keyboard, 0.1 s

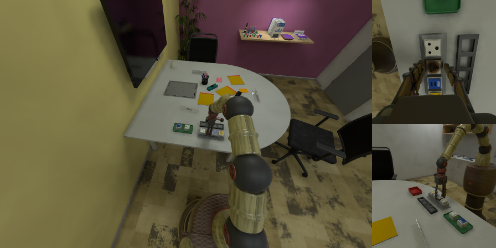R 207 914 639, 0 100 -1, 17 1 99, 59. Camera 984, 0 79 61, 100 0 0

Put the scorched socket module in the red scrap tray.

> f1 x23
